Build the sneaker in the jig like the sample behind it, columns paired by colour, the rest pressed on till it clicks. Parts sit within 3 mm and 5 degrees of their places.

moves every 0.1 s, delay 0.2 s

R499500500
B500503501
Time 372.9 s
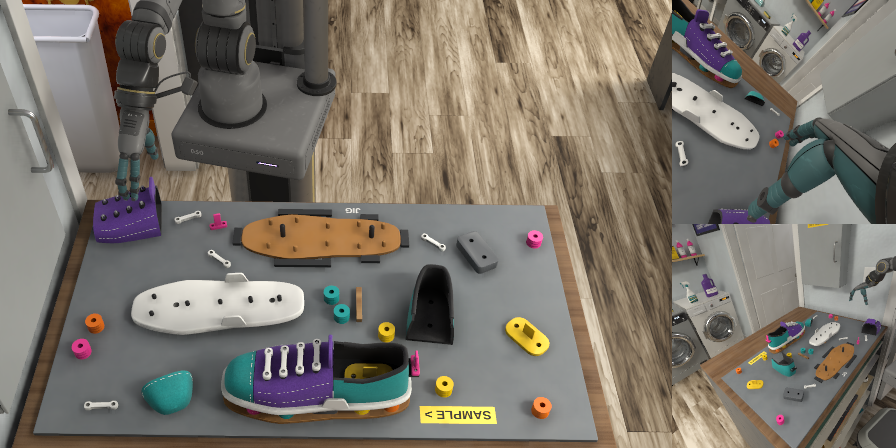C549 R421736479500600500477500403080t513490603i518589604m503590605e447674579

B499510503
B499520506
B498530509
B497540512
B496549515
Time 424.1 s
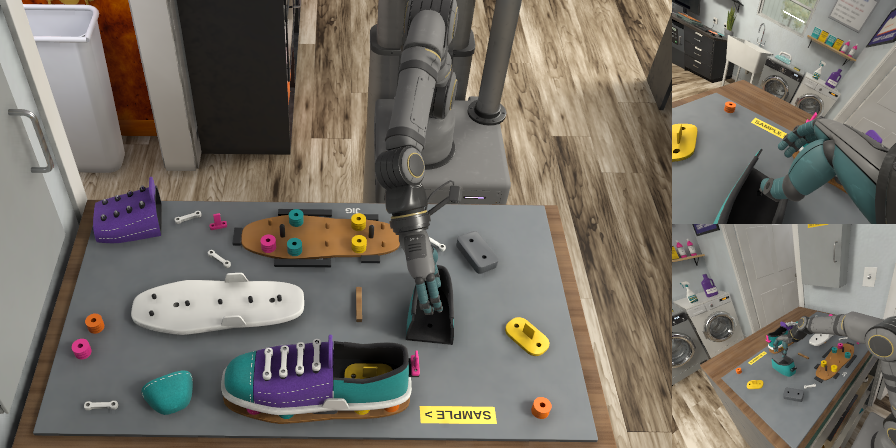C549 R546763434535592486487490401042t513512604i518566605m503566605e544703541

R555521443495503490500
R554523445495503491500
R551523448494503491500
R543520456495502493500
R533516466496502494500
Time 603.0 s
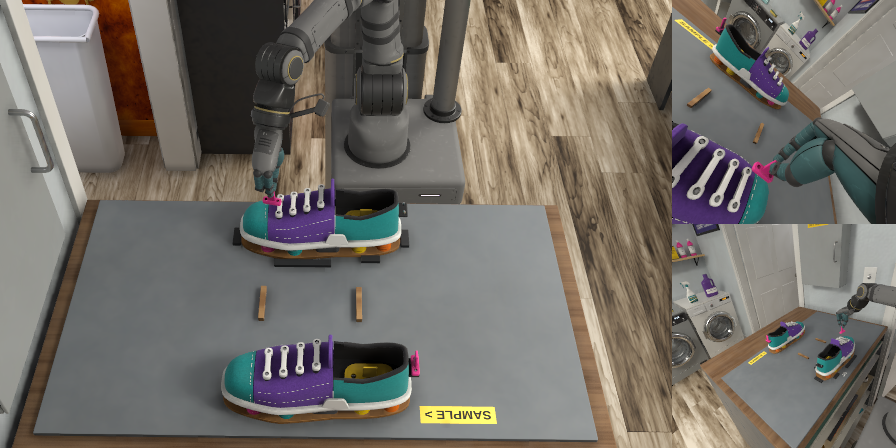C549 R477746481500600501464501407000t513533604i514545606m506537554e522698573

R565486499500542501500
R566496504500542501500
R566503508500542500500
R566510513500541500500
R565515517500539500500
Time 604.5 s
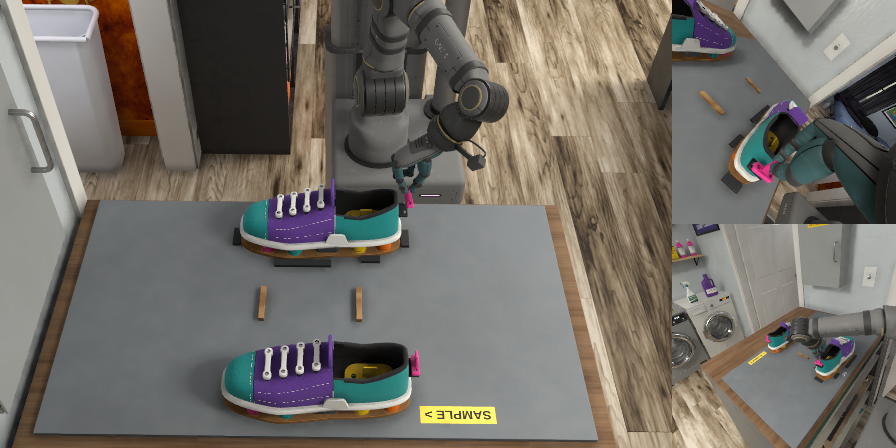C549 R534751487500600501400500501000t513533604i514545606m506537554e530699561

hold
R498500500
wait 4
R500500499499502502500
R500500498499504505500
R500501498499505506500
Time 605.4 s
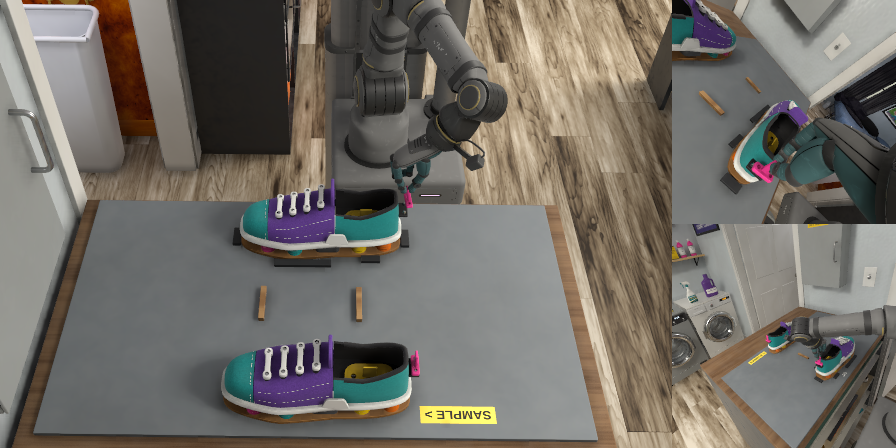C549 R534751487500600501400500501000t513533604i514545606m506537554e530698561

R500501498499505507500
R499501499500506507500t502505498i501493497
R500502499500505507500
R499505499500504505500
R498508499
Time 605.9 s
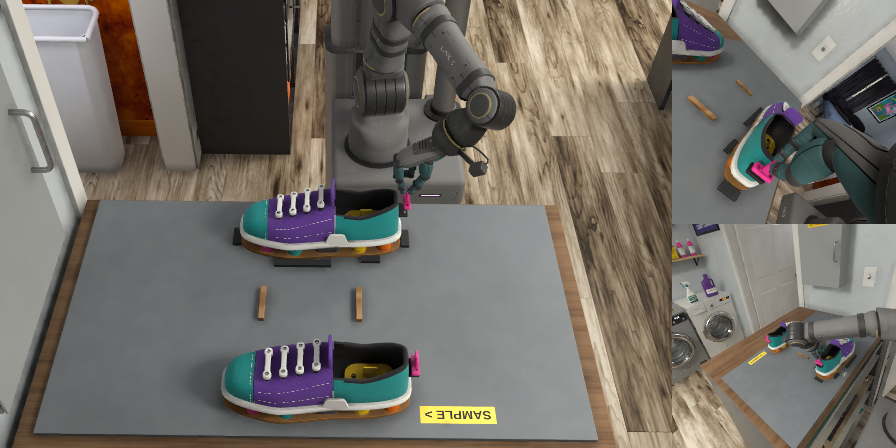C549 R534752486491600500401491509000t513532604i514544605m506537554e531699558

R497509499
R498508499
hold
R499502500
hold
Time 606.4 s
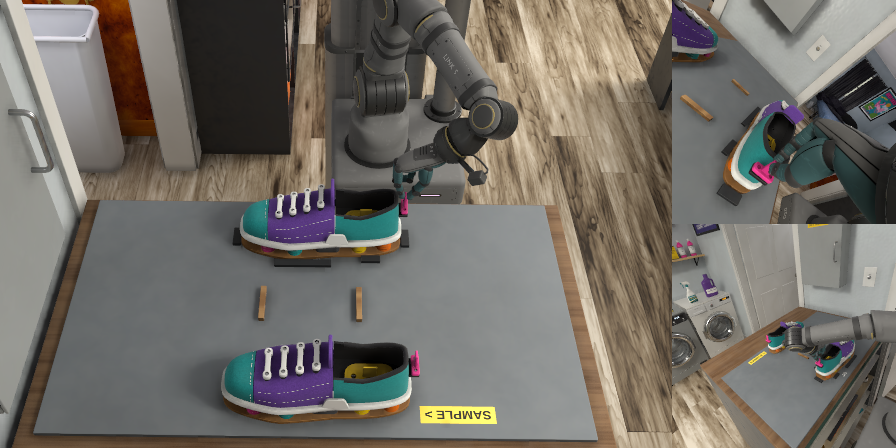C549 R533755486488599500401488511000t513532604i514544605m506537554e531700555

R499500500
hold
hold
Rt500503499i500497499
Rt500499500i500499500
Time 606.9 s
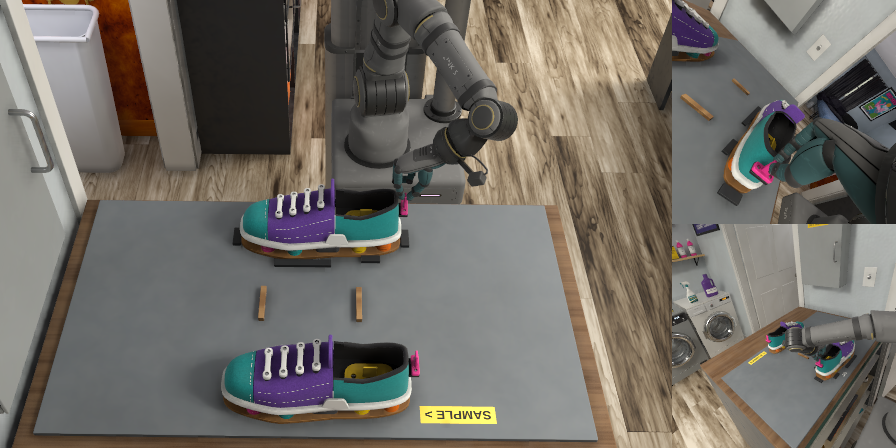C549 R533755486488599500401488511000t513532604i514544605m506537554e531700556

Ri500501500
Rt500498500i500502500
Rt500498500i500502500
Rt501497500i500503500
Rt500498500i499504500m500500501
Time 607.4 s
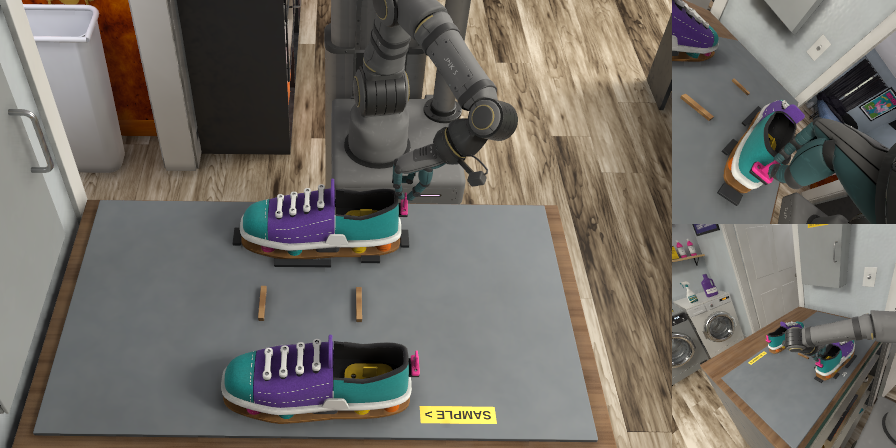C549 R533755486488599500401488511000t513530604i514546605m506537554e531700556

Rt500499500i499504500m500499503
Ri499504500m500498504
hold
Ri500504500m500500502
R500499499
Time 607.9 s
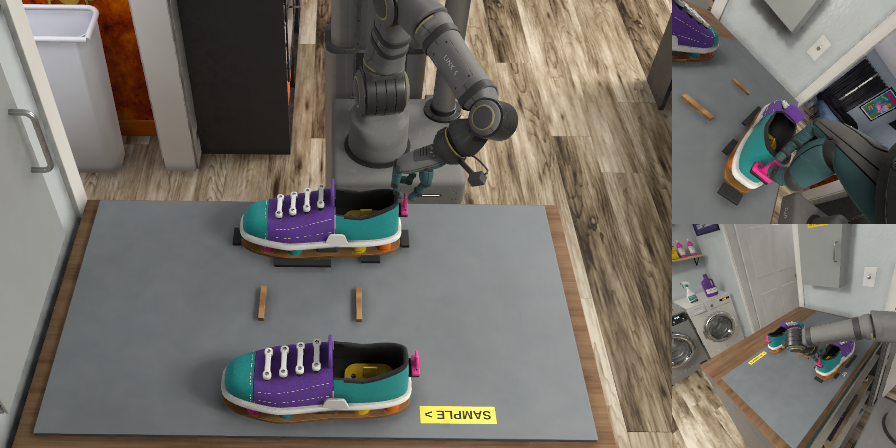C549 R533755486488599500401488511002t513528604i513549605m506536558e531700555

R500496499i500504501m500501501
R500489499i499504501
R502486501502498500500t500493501i499511501m500500502
R505487503505494500500t499487500i499514500
R508492504510486500500t500482500i500516500
R508495504516477501500t500485500i500511500m499500502
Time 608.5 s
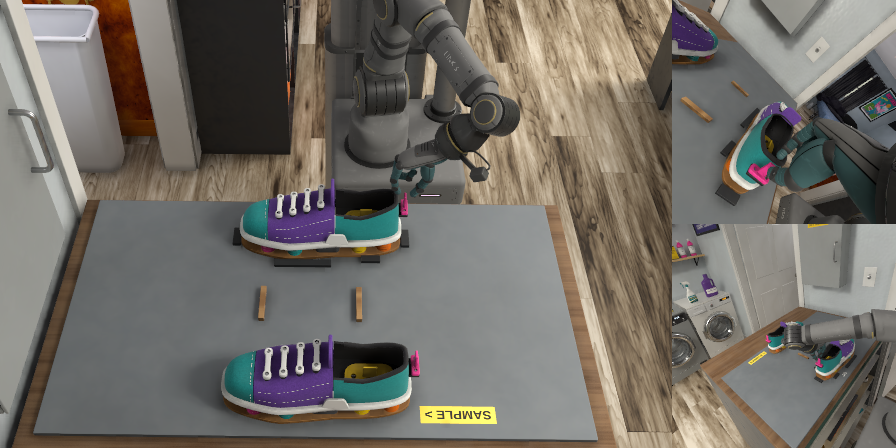C549 R534752486488599501401488510009t513525604i513557605m506536560e531700556

R508497503522470501500
R509499503526466502500
R509500503527465503500
R510501503528464503500
R510503503528464504500
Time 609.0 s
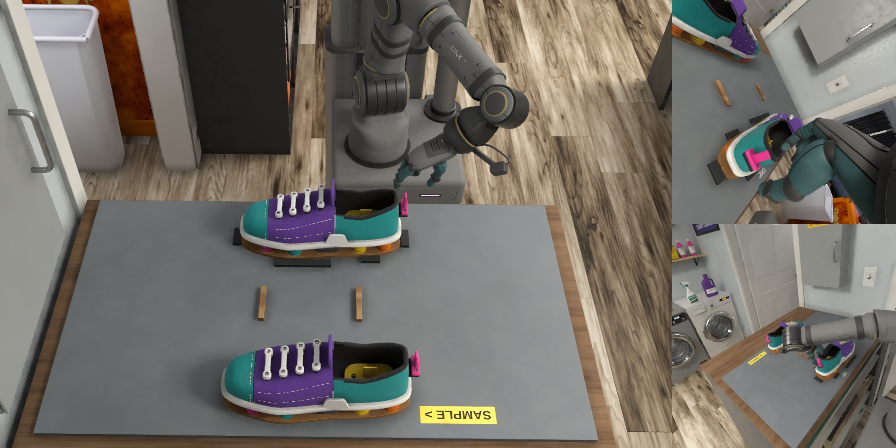C549 R537750488482596522405489471032t513508604i513570605m505536562e532699556

R510504503529464505500
R509505503529464506500
R509505504529465506500
R508506504529465506500
R509507504529465507500
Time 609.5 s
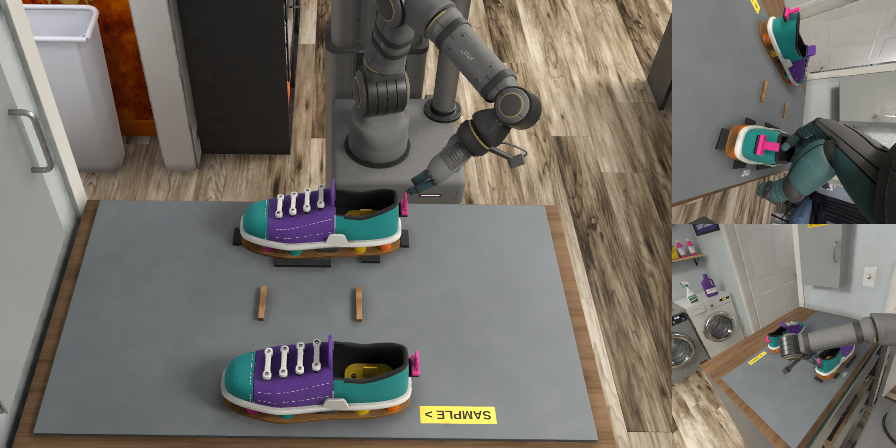C549 R541751491458580543433505426033t513508604i513570605m505536562e533700556

R508508504529465508500
R507509503529465509500
R506509504529466510500
R505509504529466511500
R504509504529466511500
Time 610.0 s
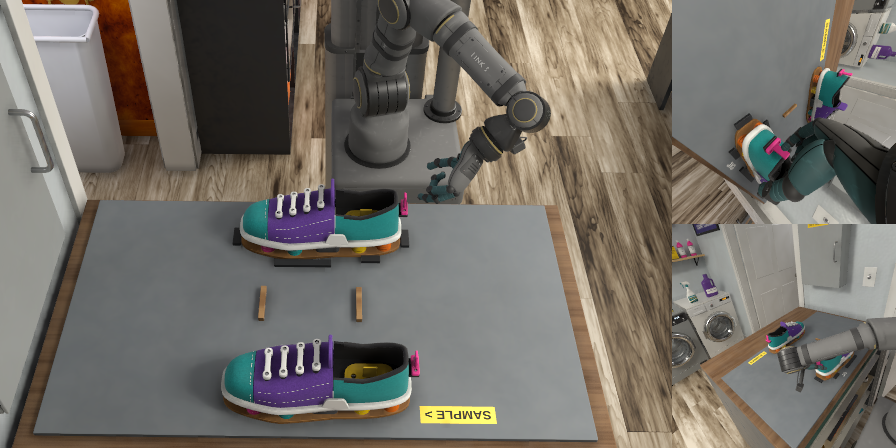C549 R544753492427554543474536410033t513508604i513570605m505536562e534700555

R503509503529466512500
R501509503529466512500
R500509503529466513500
R499508502529467514500
R497508501528467515500
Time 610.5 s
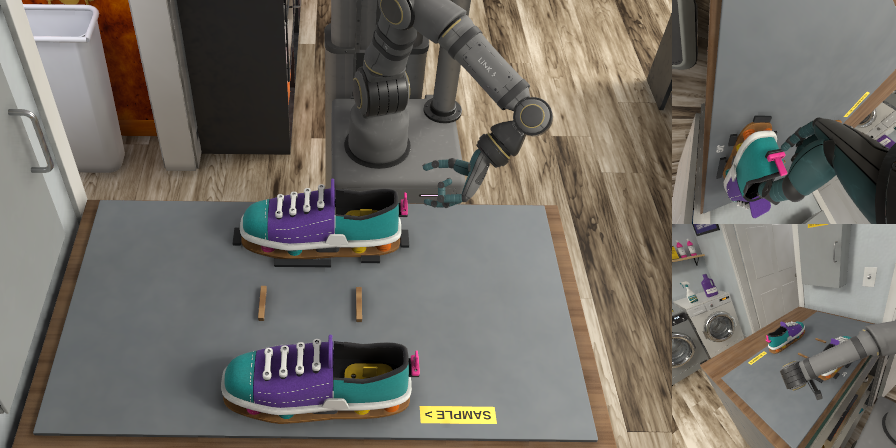C549 R545756493405526517506569428033t513508604i513570605m505536562e535700555

R495508501528467515500
R493507501528467516500
R492506500527468516500
R491505498526469516500
R490505497523472515500
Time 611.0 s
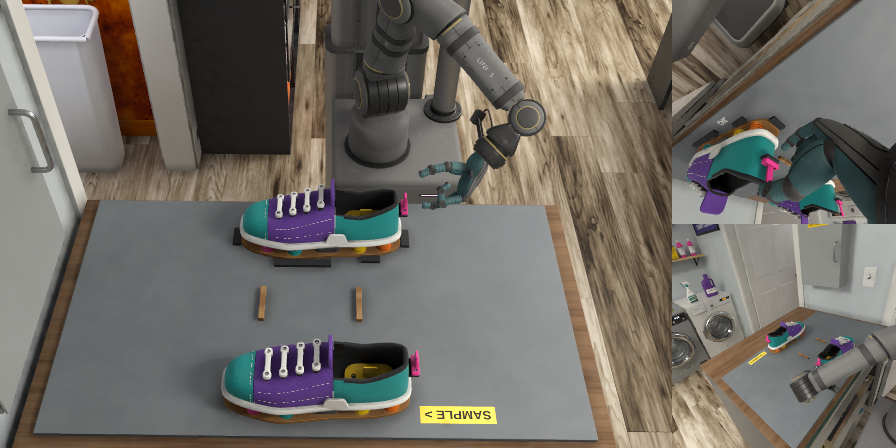C549 R543759492403505476513594468033t513508604i513570605m505536562e534699558

R490504497519478512500
R491503497512485508500
R495501498507492504500
R497500498
hold
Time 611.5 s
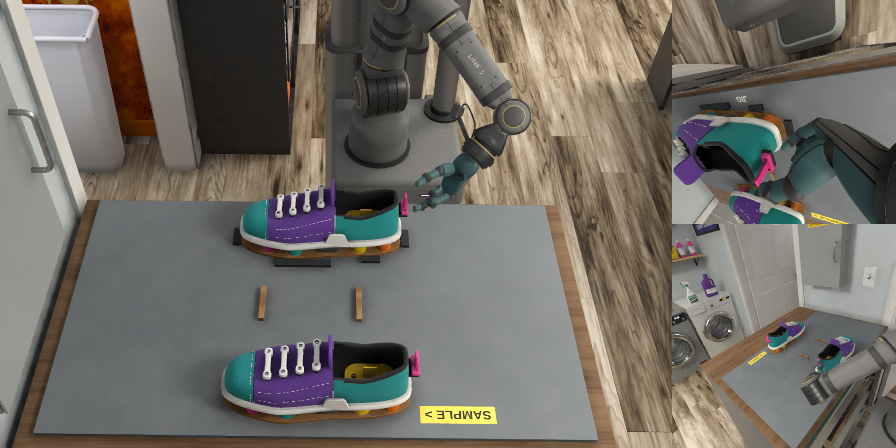C549 R540761491416500445501600498033t513508604i513570605m505536562e532698564

hold
hold
R494500497
R488500493
R484500490499501500500
R484500490
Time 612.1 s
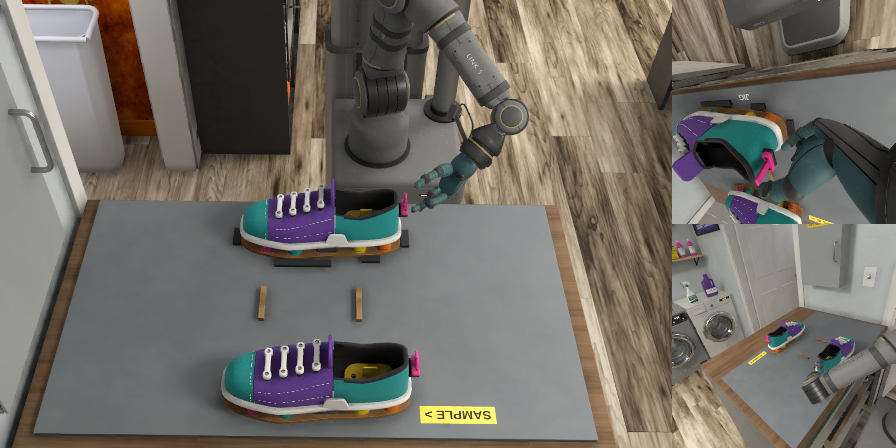C549 R539761490417500444500600500033t513508604i513570605m505536562e532698564

R489499493
hold
hold
Rt500504500i500498500
Rt500509500i500492500
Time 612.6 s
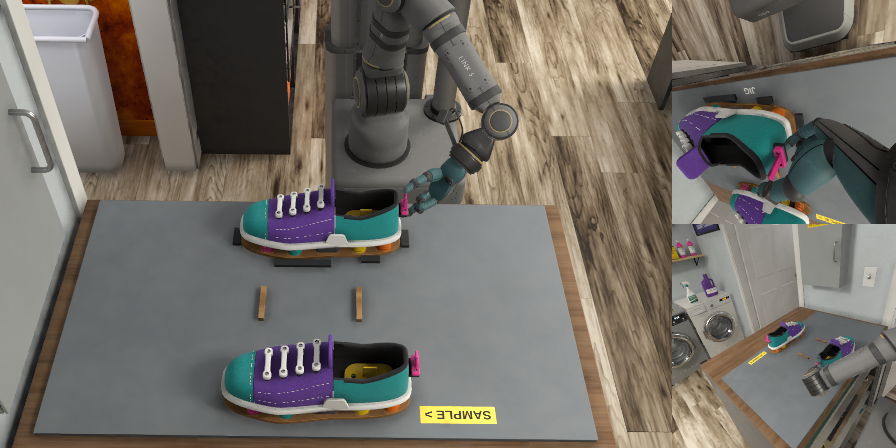C549 R535760487417500444500600499033t513508604i513570605m505536562e532698565

Rt500502500i500497500
Rt500515498i501486498m500500499
Rt503531490i504469490m501500497
Rt505547478i507454477
R499500500t506548474i507452473m500500497
Rt507549472i508451470m500500497
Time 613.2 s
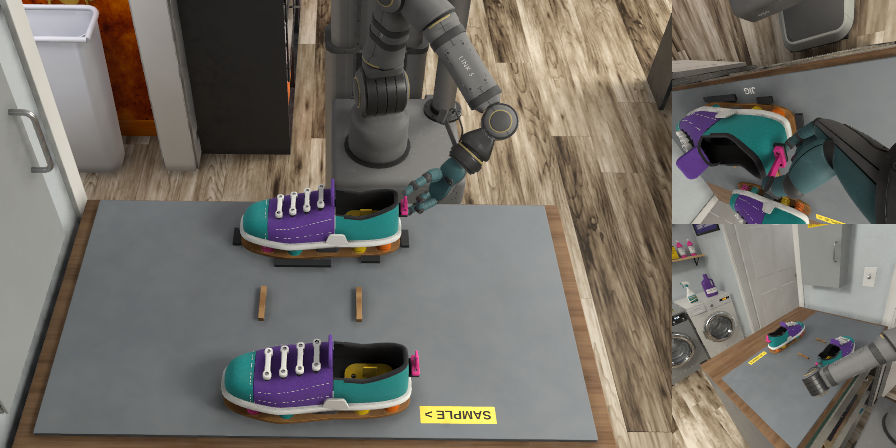C549 R535760487417500444500600499023t513515604i513565605m505536561e532698565

Ri509450470
Ri509450470m500500497
Rt504538483i506459482
Rt501514497i502484498m500500501
Rt500499500i501500500
Rt500499500i500502500
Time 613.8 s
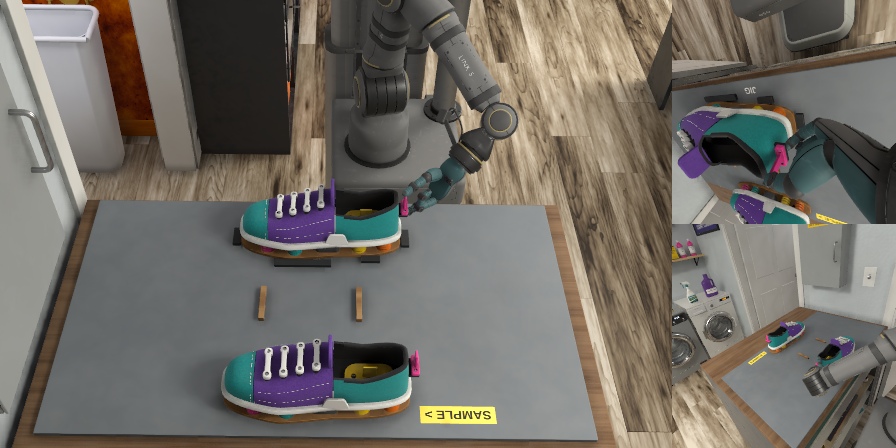C549 R534760487417499444500600499020t513518604i512565605m505536556e531698565

Rt500499500i500502500
Rt500499499i500502500
Rt501495499i500505500m500500501
Rt501490499i500507500m500500502
Rt500492500i500504500m500500503
Rt500496501i500501501m500500503
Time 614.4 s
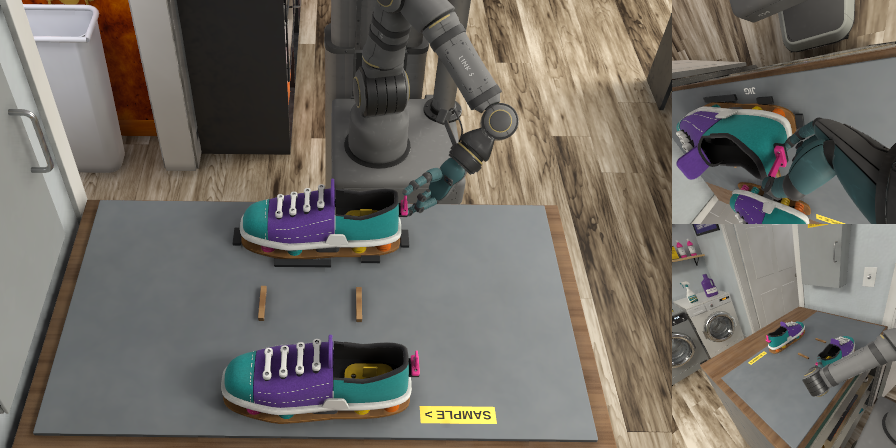C549 R534760487417500444500600499027t513513604i513569605m505536558e531698565

R500500500t500501501i500497500
R505500503
R510500506i500498500m500500501
R514500509
R514500510
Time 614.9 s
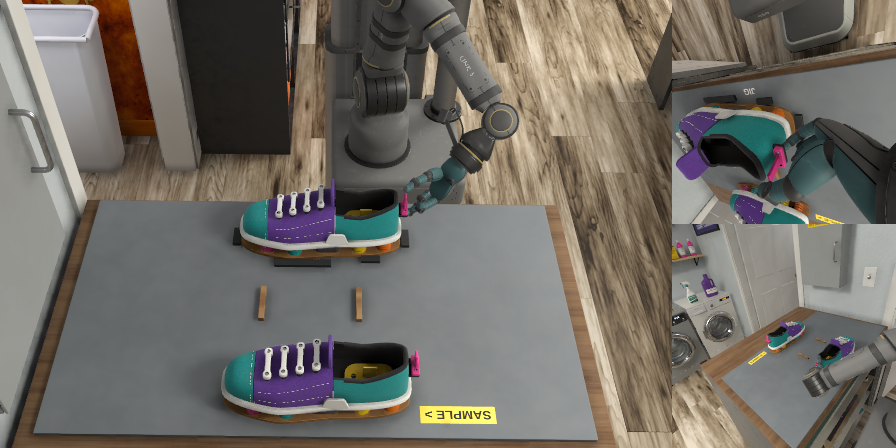C549 R535760488417500444500600499033t513508604i513571605m505536562e532698565

R511500507
hold
hold
hold
hold
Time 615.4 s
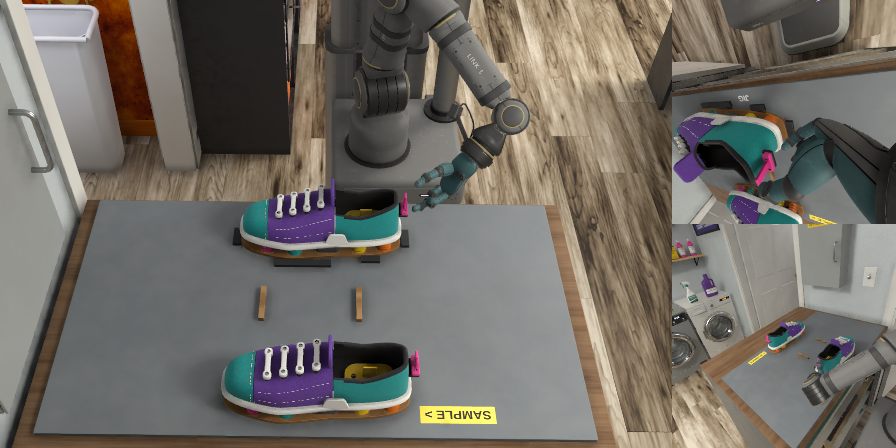C549 R540761491417500444500600499033t513508604i513571605m505536562e532698564

R509498503t500494500i500506500
R521495507t500488500i500512500
R533485511t500488500i500512500
R538474513
R533460511
R524453508
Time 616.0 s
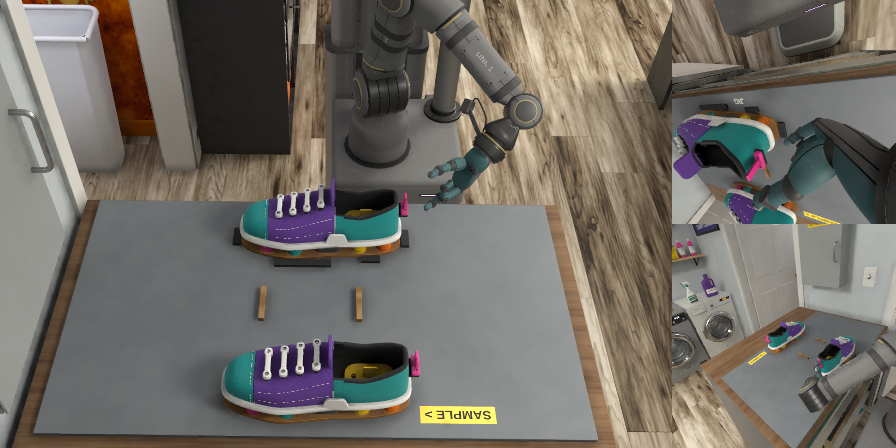C549 R547758493417500444500600499050t513497605i513583605m505536562e533699563

R513455504
R506463502
R502477500
hold
R499496499
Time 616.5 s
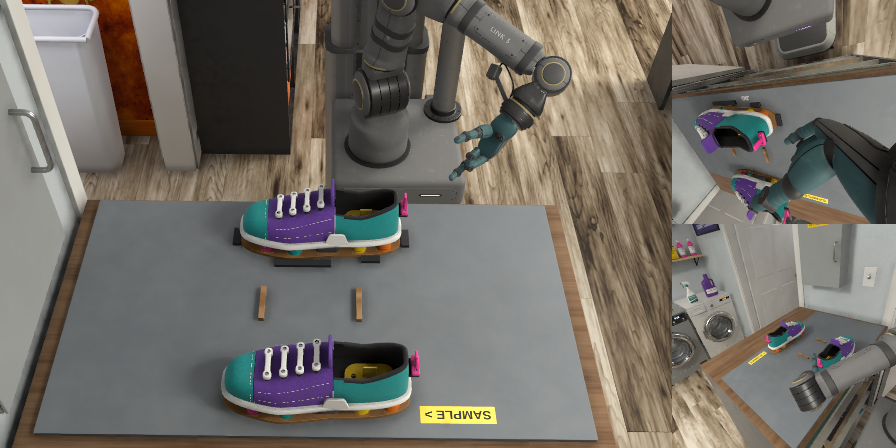C549 R556741496417500444500600499052t513495605i513584605m505536562e534698564

hold
hold
hold
hold
hold
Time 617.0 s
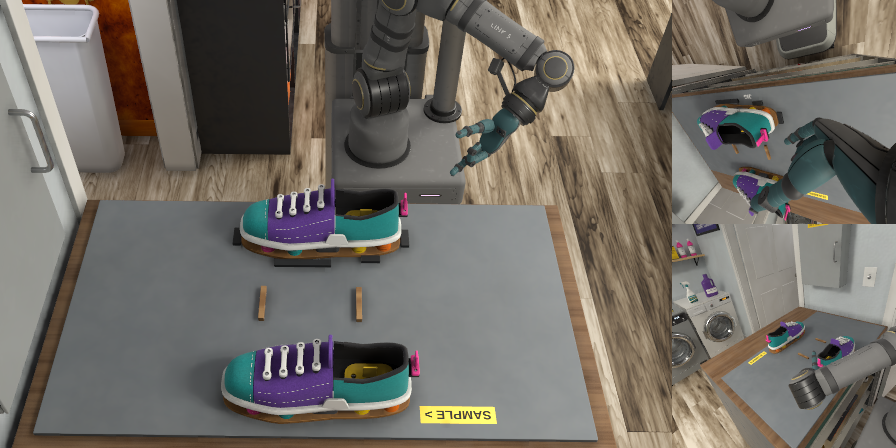C549 R556739496417500444500600499052t513495605i513584605m505536562e534698564

hold
hold
hold
hold
hold
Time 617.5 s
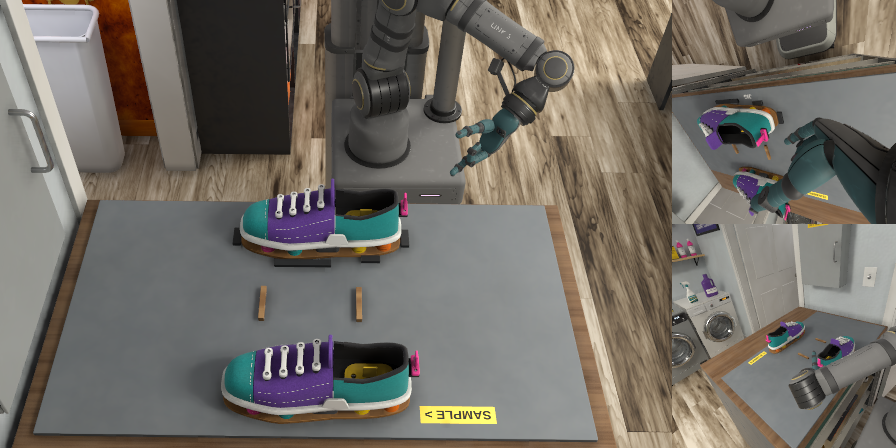C549 R556739496417500444500600499052t513495605i513584605m505536562e534698564

done
